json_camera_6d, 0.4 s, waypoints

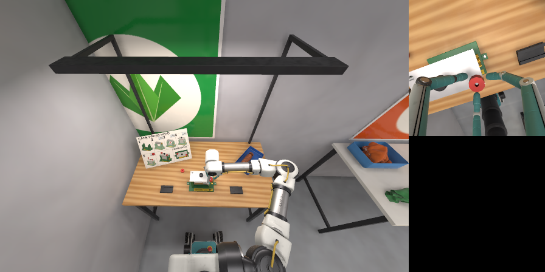R 45 314 993, 0 66 75, 63 58 -51, 44, tips 0 -29 200, 25 14 199, -25 14 199. Base. Camera 1118, 0 -66 -76
{"arm": {"position": [0.045, 0.314, 0.993], "rotation": [0.774, -0.479, 0.415, 0.633, 0.581, -0.511], "gripper": 0.044, "thumb": [0.000, -0.029, 0.200], "index": [0.025, 0.014, 0.199], "middle": [-0.025, 0.014, 0.199]}, "base": [0.000, 0.000, 0.000]}

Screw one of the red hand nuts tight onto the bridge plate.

{"arm": {"position": [0.045, 0.314, 0.993], "rotation": [0.495, -0.655, 0.571, 0.869, 0.370, -0.329], "gripper": 0.015, "thumb": [0.000, -0.017, 0.198], "index": [0.014, 0.009, 0.197], "middle": [-0.014, 0.008, 0.198]}, "base": [0.000, 0.000, 0.000]}
